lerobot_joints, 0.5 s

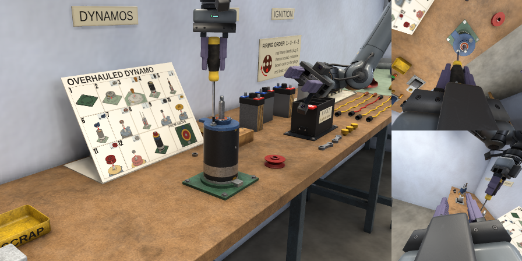R joints 27 6 -102 27 55 63 45, 390 57 276, 11 98 15, 85 -18 50, 44. L joints 26 -2 -2 68 -39 -95 -21, 559 170 312, 1 4 -100, -89 -45 -2, 30. Torso joints 774. Base. Camera 143 942 427, 49 -82 -30, -86 -52 -1
{"right_j1.pos": 27.0, "right_j2.pos": 5.7, "right_j3.pos": -102.1, "right_j4.pos": 27.2, "right_j5.pos": 55.3, "right_j6.pos": 63.3, "right_j7.pos": 45.4, "right_grip.pos": 47, "left_j1.pos": 25.8, "left_j2.pos": -2.5, "left_j3.pos": -2.3, "left_j4.pos": 68.3, "left_j5.pos": -38.9, "left_j6.pos": -95.2, "left_j7.pos": -21.3, "left_grip.pos": 32, "t1.pos": 773.8, "forward.pos": 0.0, "left.pos": 0.0, "turn_left.pos": 0.0}

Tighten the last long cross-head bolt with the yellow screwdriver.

{"right_j1.pos": 27.0, "right_j2.pos": 5.8, "right_j3.pos": -102.3, "right_j4.pos": 27.4, "right_j5.pos": 55.5, "right_j6.pos": 63.1, "right_j7.pos": 45.6, "right_grip.pos": 47, "left_j1.pos": 31.0, "left_j2.pos": 0.5, "left_j3.pos": -2.0, "left_j4.pos": 60.7, "left_j5.pos": -69.0, "left_j6.pos": -88.6, "left_j7.pos": -58.1, "left_grip.pos": 0, "t1.pos": 773.6, "forward.pos": 0.1, "left.pos": 0.0, "turn_left.pos": 0.0}
